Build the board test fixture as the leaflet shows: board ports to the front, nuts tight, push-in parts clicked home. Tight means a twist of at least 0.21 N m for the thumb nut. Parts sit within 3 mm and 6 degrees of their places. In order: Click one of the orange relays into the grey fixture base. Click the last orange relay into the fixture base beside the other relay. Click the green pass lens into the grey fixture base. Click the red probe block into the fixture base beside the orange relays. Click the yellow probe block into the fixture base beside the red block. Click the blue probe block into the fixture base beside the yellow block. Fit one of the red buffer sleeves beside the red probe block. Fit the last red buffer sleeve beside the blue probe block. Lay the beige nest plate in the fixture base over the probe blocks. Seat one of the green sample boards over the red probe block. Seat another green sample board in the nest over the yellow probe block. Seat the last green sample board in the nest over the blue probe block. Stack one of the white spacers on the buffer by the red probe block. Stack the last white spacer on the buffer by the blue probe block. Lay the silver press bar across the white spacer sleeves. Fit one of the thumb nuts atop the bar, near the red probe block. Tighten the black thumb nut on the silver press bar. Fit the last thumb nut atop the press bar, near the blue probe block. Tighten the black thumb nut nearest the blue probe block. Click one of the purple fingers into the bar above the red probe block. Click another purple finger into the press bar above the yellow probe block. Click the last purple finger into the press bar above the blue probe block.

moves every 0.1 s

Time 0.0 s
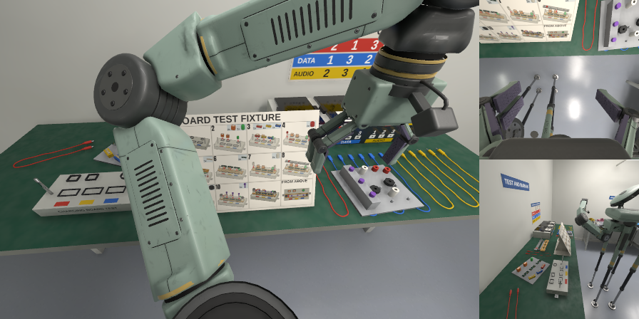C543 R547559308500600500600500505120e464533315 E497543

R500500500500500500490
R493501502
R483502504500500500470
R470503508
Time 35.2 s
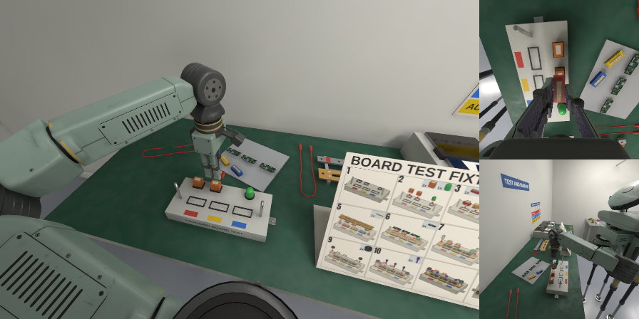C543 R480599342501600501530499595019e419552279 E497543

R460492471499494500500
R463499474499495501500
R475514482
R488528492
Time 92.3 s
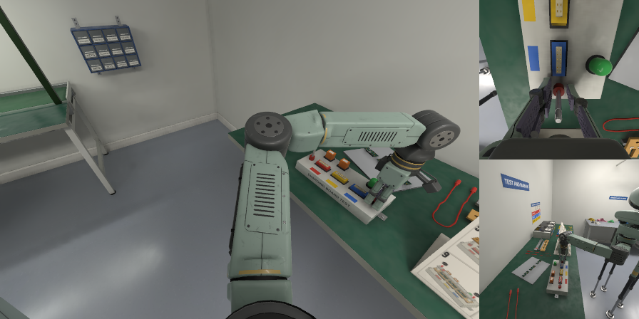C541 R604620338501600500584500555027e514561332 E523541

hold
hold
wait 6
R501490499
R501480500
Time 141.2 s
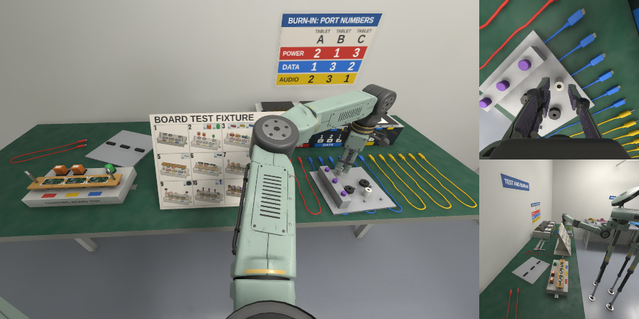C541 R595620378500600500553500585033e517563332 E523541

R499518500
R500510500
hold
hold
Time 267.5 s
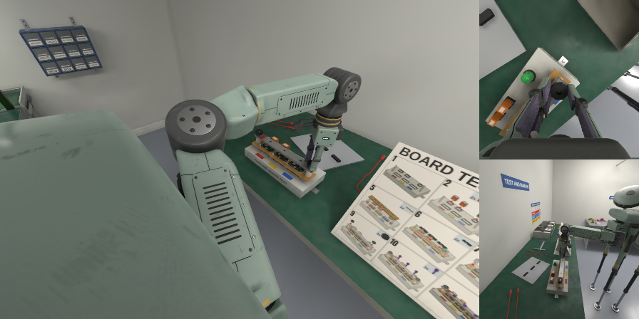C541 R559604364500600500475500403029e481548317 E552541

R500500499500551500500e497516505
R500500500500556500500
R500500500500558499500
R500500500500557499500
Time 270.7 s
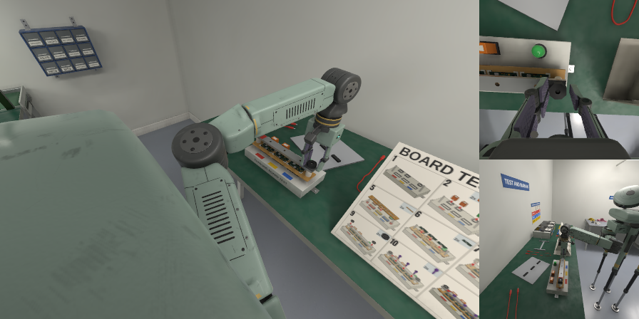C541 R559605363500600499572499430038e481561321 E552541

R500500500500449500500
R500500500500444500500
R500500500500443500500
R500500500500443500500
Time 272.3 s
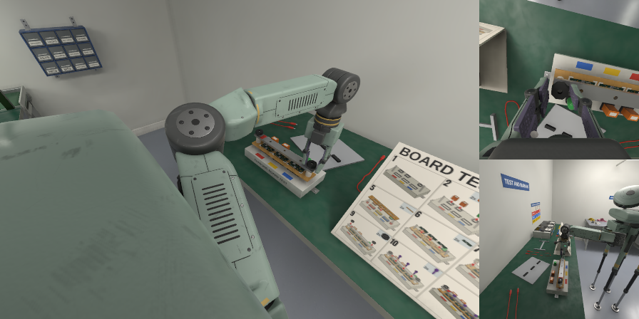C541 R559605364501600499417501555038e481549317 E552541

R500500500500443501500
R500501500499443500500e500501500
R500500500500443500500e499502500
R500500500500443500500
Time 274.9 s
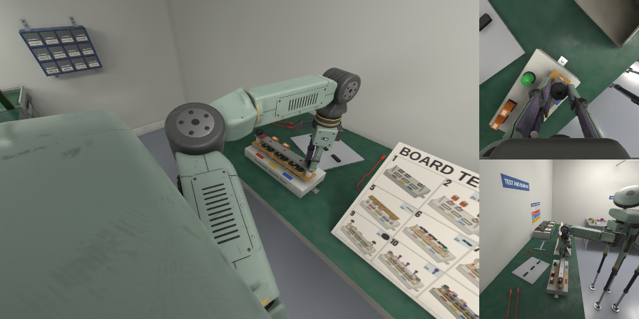C541 R559605364501600500468500405028e481550317 E552541

R500500500500558500500
R500500500500558500500e500516506
R500500500500558500500
R501500500500557499500
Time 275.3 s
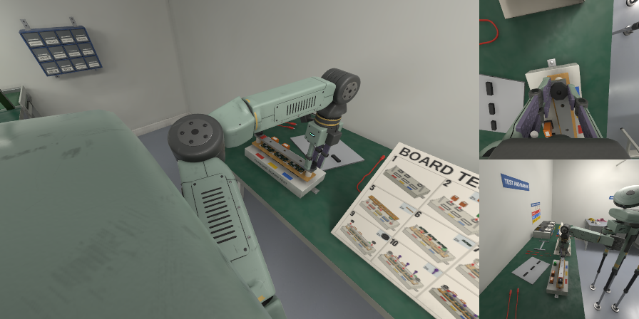C541 R558605363500600499408500461028e481556319 E552541

R501500500500557499500
R501500500500557499500
R501500500500558499500
R502500500500558499500
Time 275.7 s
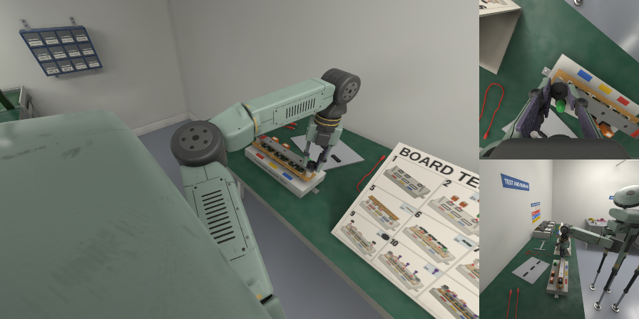C541 R558605364500600499409500542028e481560321 E552541

R502500500500558499500e499499499
R502500500500556499500
R502500499500556498500
R502500499500558498500e500507502
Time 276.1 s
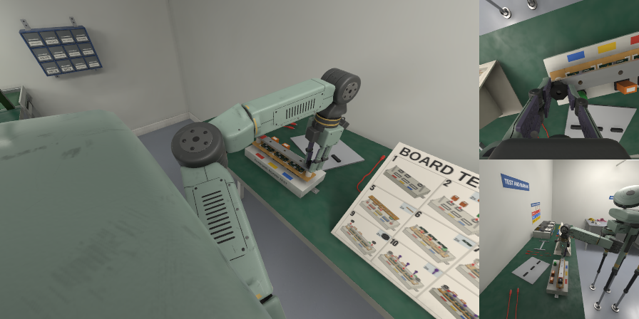C541 R558605364500600500471500596028e481561321 E552541

R503500499500557499500e500495499
R503500499500558499500
R502500498500558499500
R502500498500558499500e500505501
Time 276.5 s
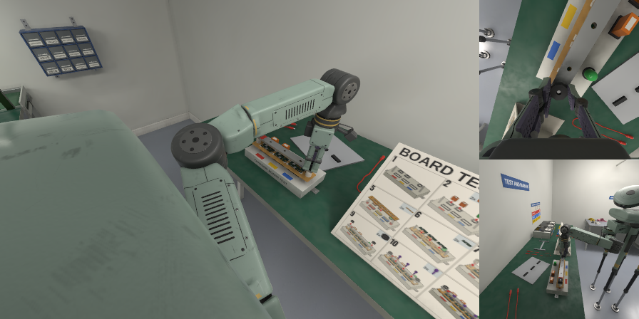C541 R558605364500600500551500586028e481562321 E552541

R502500498499558499500e500494498
R502500498499557499500
R502500497500558499500
R502500497500557499500e500506502
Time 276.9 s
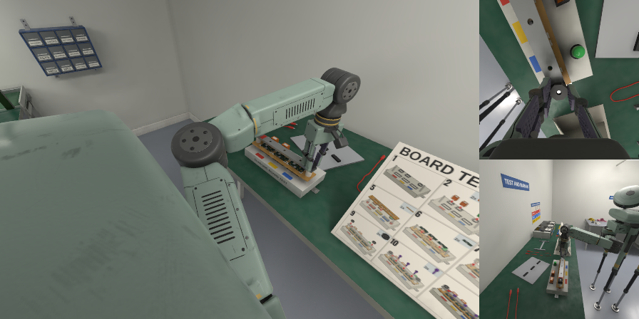C542 R558605364500600500598500520028e481561321 E552541

R501500497499558499500e498495498
R501500497499558499500
R501500497499558499500
R500500498499548499500
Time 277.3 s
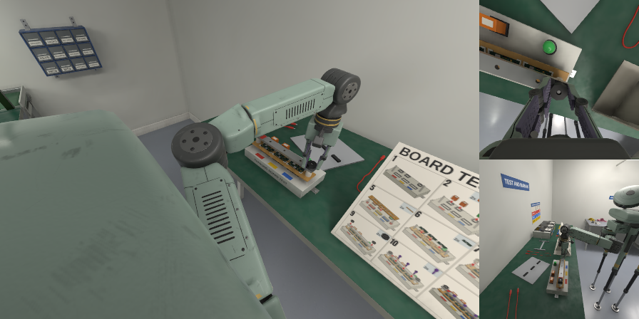C542 R559605364500600500580500441028e481561321 E552541

R500500498499528500500
R500500498499513500510
R500500498499504500509
hold
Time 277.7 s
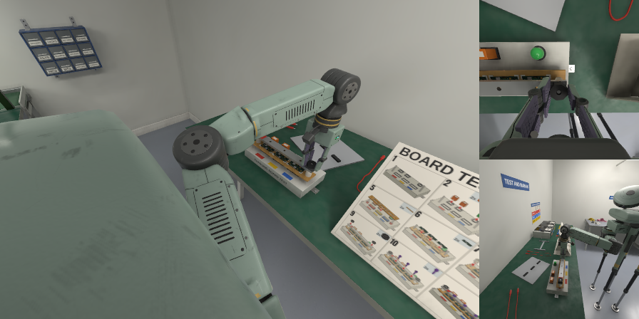C541 R559605364500600500562500421033e481563321 E552541

hold
hold
hold
R500500500500487500500
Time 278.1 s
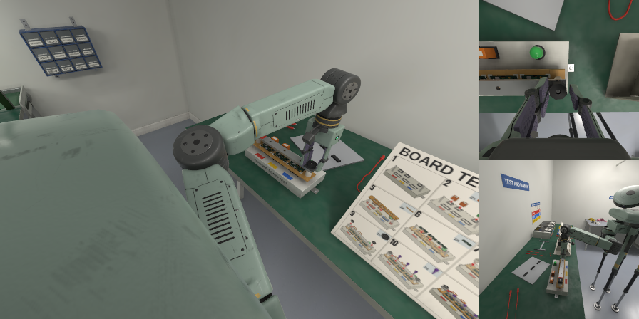C541 R559605364500600499562499421038e481563321 E552541

R500500500500465500500
R500500500500449500500
R500499500500444500500e499486496
R500499500500444500500
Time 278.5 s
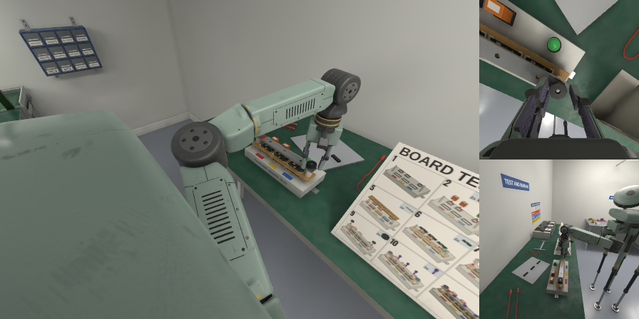C541 R559605364500600499596499474038e481559320 E552541

R500500500500443500500
R500501500500442500500
R500500500499442500500
R500499500499443500500
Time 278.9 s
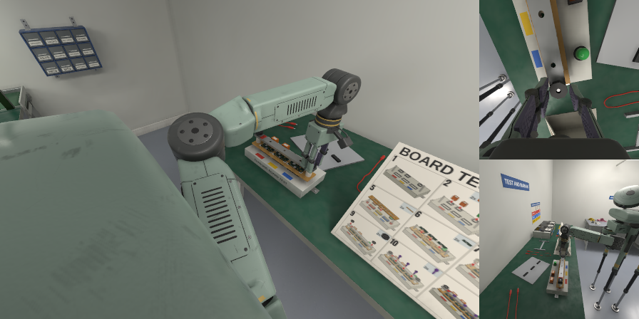C541 R559605364501600499584500554038e481554319 E552541

R499499500500444500500
R500500500500444500500
R500500500500443500500e501491497
R500500500500442500500e501499500
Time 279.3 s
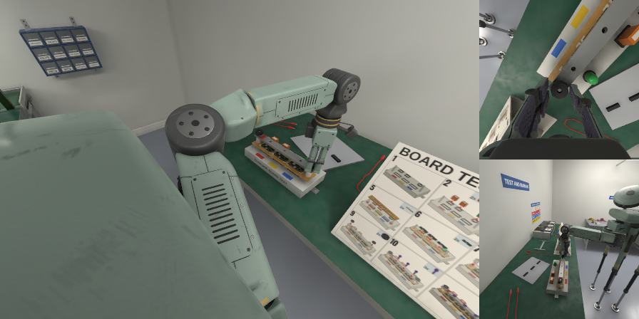C541 R559605364501600500517500599038e481550317 E552541

R500500500499442500500
R500500500499444500500e500502501
R500500500500444501500e500502501
R500500500500443501500
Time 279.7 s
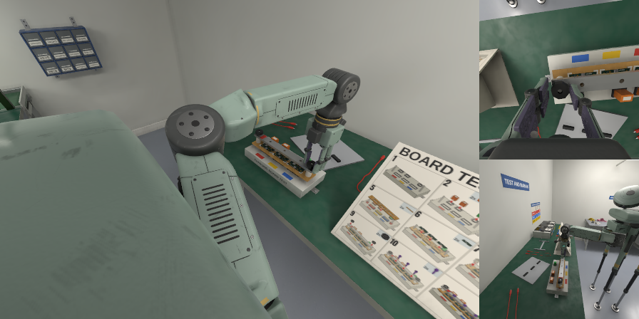C541 R559605364501600500438501579038e481550317 E552541

R500500500500442500500e500502501
R500499500500444500500
R500501500499444500500e501496499
R500500500499442500500e500501500
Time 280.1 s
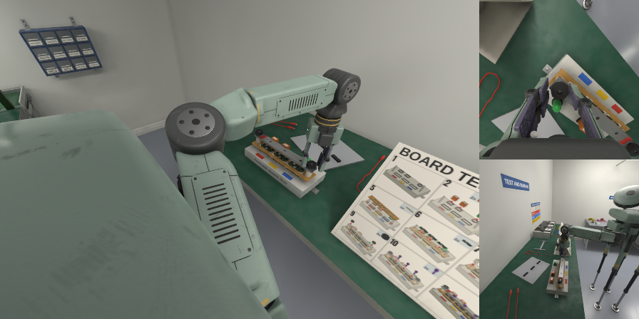C541 R559605364501600499400501506038e481549317 E552541

R500500500500443500500
R500500500500443501500e500500500
R500499500500444501500e500503502
R500500500499444500500
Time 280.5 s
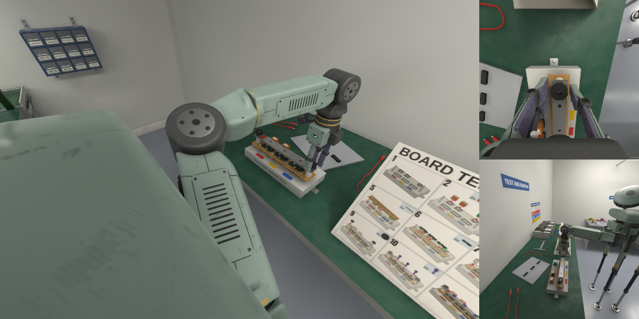C541 R559605364500600500429500430038e481550318 E552541

R500501500499444500500e500501500
R500500500500454500500e499505501
R500500500500471500500
R500500500500488500500
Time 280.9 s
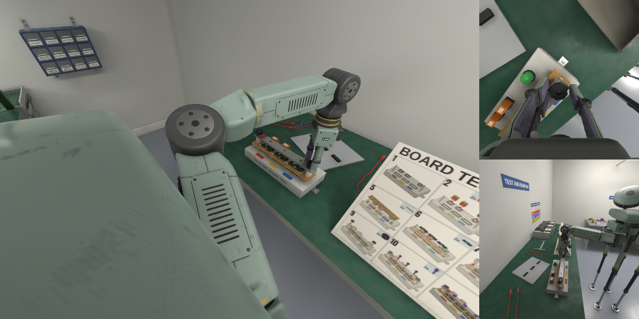C541 R559605364501600500485500401038e481550317 E552541

hold
hold
hold
R500500500500500500462
hold
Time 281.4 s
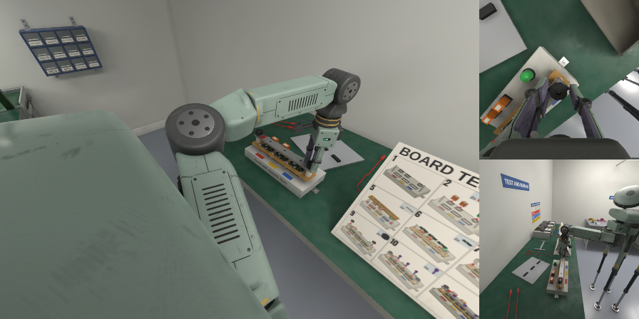C541 R559605364501600500488500401036e481550317 E552541

hold
hold
hold
hold
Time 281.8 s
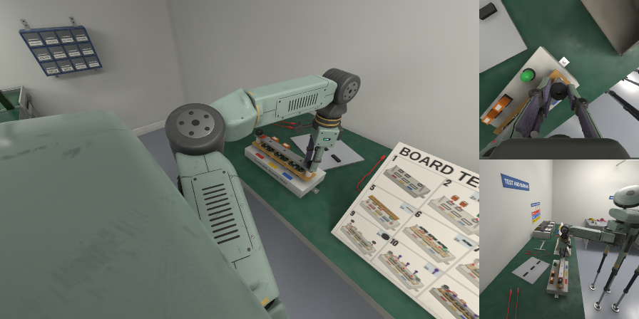C541 R559605364501600500488500401029e481550317 E552541

hold
hold
R500500499500512500500
R500500499500534500500
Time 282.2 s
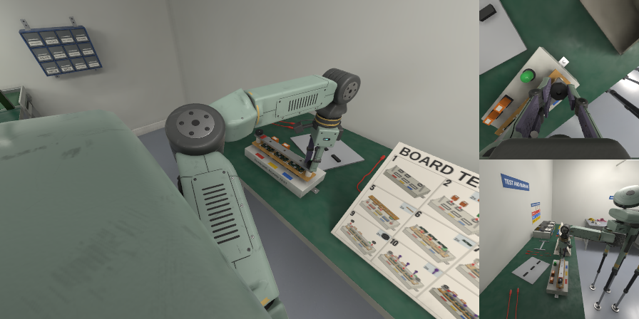C541 R559605364501600500482500402028e481550317 E552541

R500500499500550500500
R500500500500557500500
R500500500500557500500
R500500500500557500500
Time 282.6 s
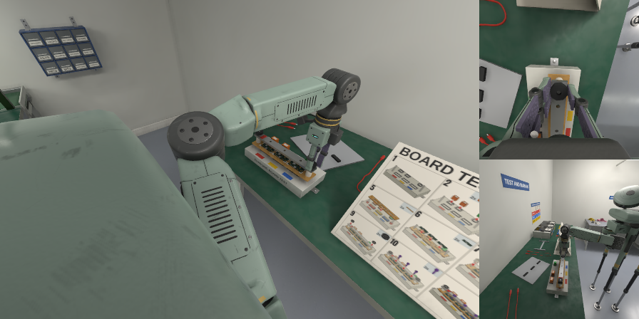C541 R559605363500600499419500442028e481555319 E552541

R500500500500556499500
R501500501501556499500
R501500501501556499500
R502500501500556499500
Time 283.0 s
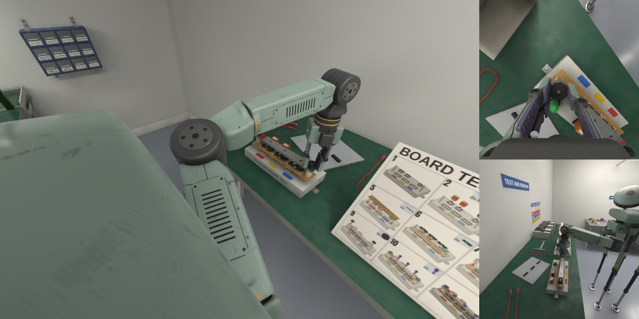C541 R558605363500600499402500520028e481559320 E552541

R502500500500556499500
R502500500500556498500e499500500
R502500500500557498500
R503500500500556498500
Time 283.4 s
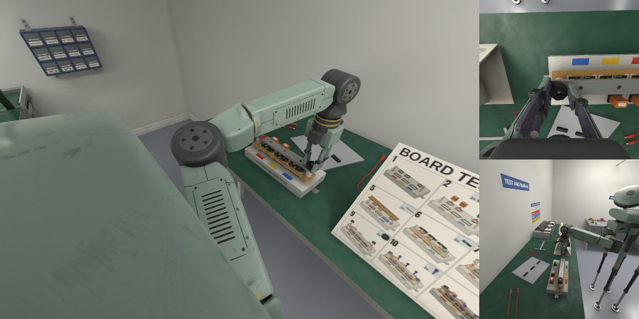C541 R558605364499600500448500585028e481560321 E552541

R503500499500557498500
R503500499500557498500e500496499
R503500499499556499500
R503500498499557499500
